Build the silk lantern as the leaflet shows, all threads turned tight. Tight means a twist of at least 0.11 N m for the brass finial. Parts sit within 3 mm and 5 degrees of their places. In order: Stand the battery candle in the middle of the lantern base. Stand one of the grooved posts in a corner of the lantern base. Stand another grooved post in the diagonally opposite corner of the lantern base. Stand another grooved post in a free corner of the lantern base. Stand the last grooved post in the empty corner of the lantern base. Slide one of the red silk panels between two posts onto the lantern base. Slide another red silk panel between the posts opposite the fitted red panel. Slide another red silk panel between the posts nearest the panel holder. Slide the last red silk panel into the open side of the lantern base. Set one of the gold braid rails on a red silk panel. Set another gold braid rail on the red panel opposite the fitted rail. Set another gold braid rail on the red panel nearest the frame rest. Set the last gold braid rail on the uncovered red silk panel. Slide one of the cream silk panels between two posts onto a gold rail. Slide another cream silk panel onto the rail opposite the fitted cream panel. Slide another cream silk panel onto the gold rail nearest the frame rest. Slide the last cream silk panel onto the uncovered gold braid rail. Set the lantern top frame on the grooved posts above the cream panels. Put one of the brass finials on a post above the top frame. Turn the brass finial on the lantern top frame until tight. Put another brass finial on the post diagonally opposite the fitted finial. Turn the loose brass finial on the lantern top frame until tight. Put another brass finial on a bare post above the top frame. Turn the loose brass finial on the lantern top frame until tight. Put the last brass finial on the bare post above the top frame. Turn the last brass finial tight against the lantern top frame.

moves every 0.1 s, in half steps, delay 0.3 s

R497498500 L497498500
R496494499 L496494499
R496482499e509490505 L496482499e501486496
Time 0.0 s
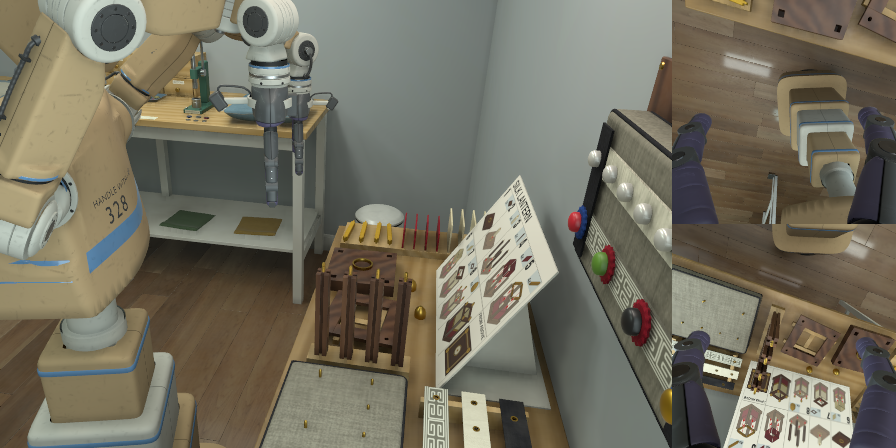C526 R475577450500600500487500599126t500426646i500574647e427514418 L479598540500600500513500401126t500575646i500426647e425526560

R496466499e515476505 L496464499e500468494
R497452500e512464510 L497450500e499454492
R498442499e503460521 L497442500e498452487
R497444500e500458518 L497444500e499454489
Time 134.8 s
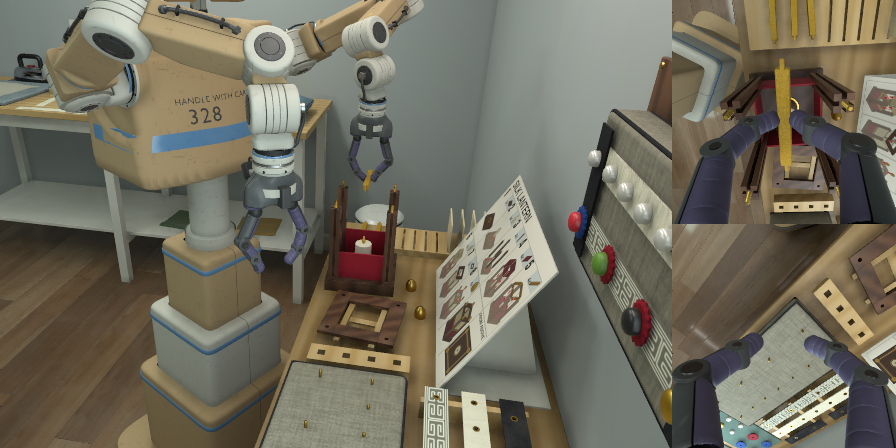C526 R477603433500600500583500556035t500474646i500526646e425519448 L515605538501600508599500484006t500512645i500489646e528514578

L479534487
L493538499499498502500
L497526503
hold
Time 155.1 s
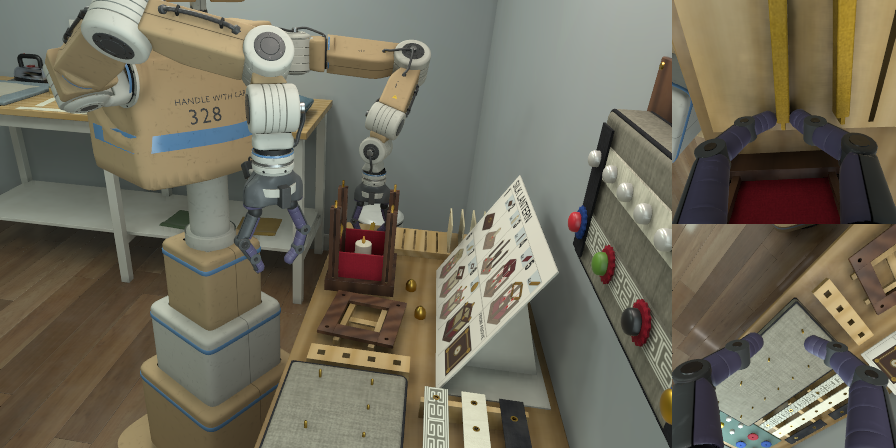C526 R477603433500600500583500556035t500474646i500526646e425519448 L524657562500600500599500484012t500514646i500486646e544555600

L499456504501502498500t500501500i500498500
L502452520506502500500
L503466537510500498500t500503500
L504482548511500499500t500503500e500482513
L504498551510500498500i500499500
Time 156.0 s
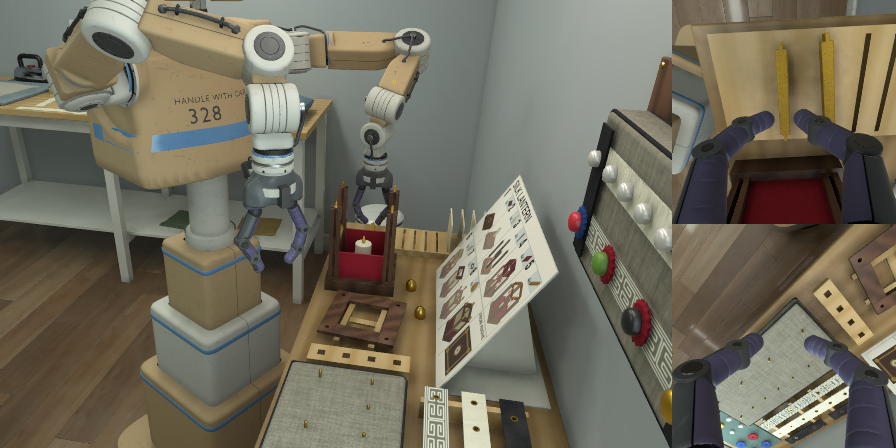C526 R477603433500600500583500556035t500474646i500526646e425519448 L525650572501600507599500484017t500517646i500484646e544549605

hold
hold
L496502499
L495510496
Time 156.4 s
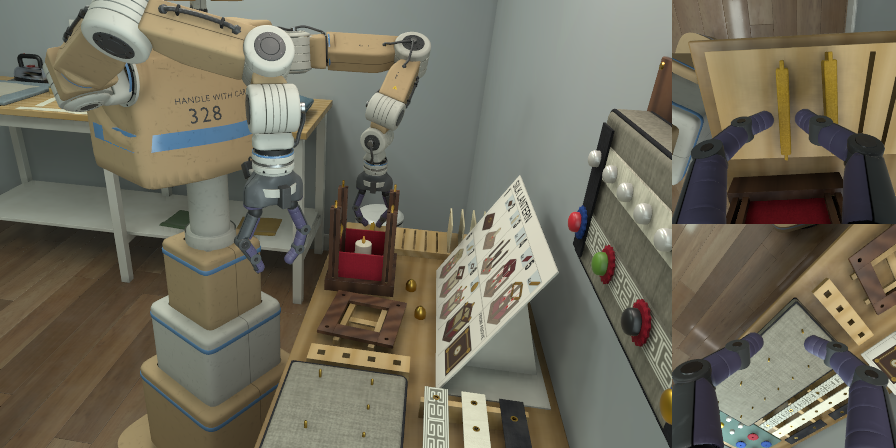C526 R478603433500600500583500556035t500474646i500526646e425519448 L526653573501600509599500484018t500518646i500483646e544550605

L497516497e502522501
L497518500t500495500i500504500e500528506
L497512500
L497508500
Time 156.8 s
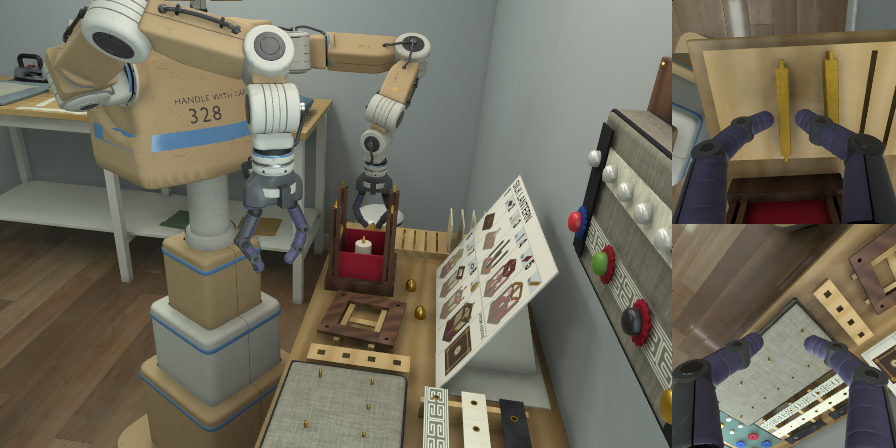C526 R478603433500600500583500556035t500474646i500526646e425519448 L526654573501600509599500484018t500518646i500483646e544553604

Lt500495500i500504500
Lt500501500i500504500
Lt500498499i500502499
Lt500494497i500509496
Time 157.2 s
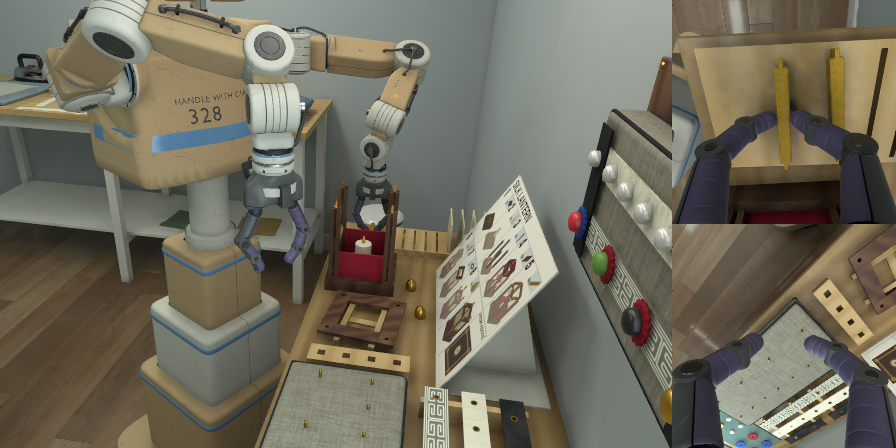C526 R478603433500600500583500556035t500474646i500526646e425519448 L526657573501600509599500484011t500514646i500486646e544555604

L497492500t500488495i500515493
L497464500t500487494i500517492
L498428499t500488495i500517492
L498394496
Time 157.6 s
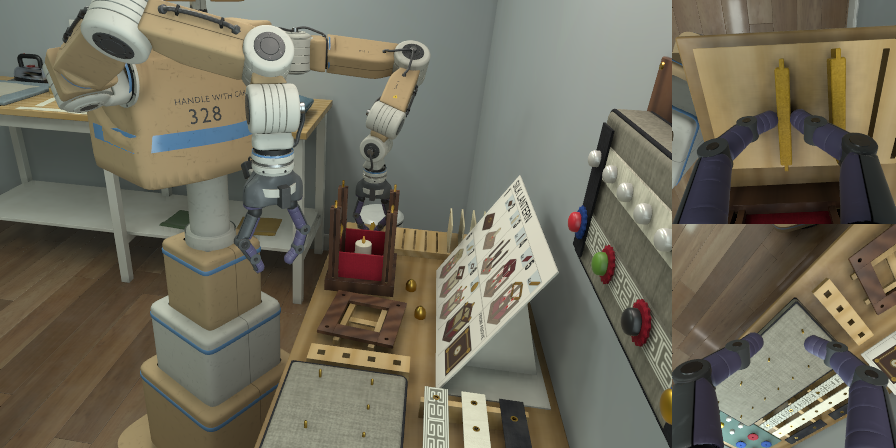C526 R477603433500600500583500556035t500474646i500526646e425519448 L526657573501600509599500484008t500513645i500488646e544555605

L496370489500502500500e494406510
L492364475500512500500e483392489
L490368457502524501500e472380468
L486376430502550501500e465390446
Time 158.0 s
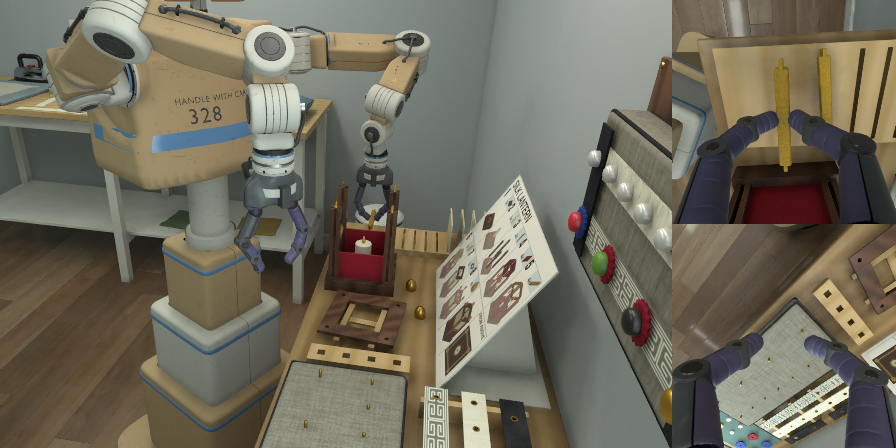C526 R478603433500600500583500556035t500474646i500526646e425519448 L526641572502600508599500484007t500511645i500488646e544542608

L483390409502574501500e455402427
L480410391502586501500e448418410
L478426378500590500500e444438402
L479444371500590500500e445462401
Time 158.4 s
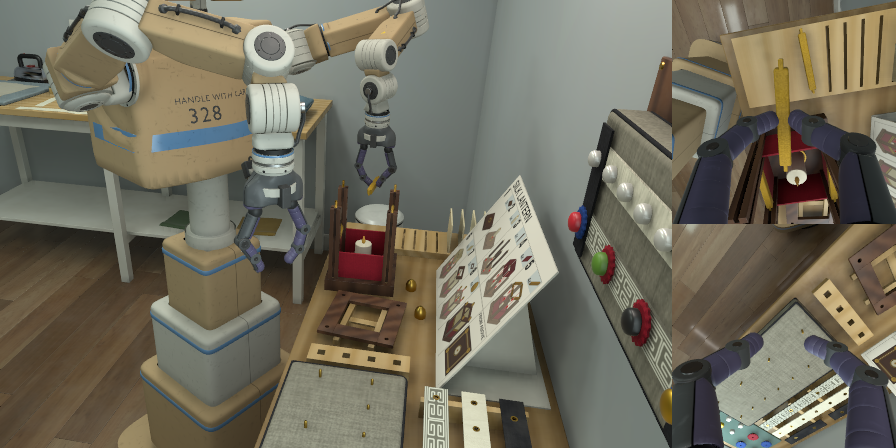C526 R477603433500600500583500556035t500474646i500526646e425519448 L524615561504600507592499460007t500511645i500488646e537520599

L479458371500586500500e444478402
L480474372500584500500
L480492385497578500500
L485518413497566500500
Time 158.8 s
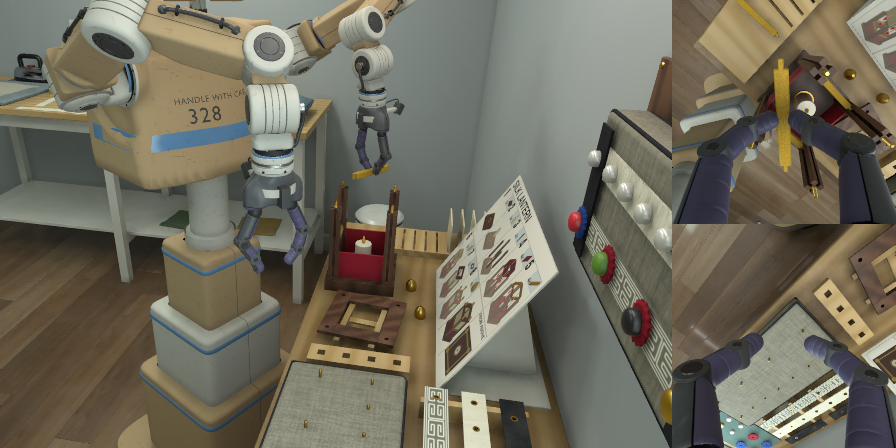C526 R477603433500600500583500556035t500474646i500526646e425519448 L520602536507600505550501413007t500511645i500488646e525509579

L490540444497552500500
L497550476497534500500
L501548496498520499500
L502530504498510499500
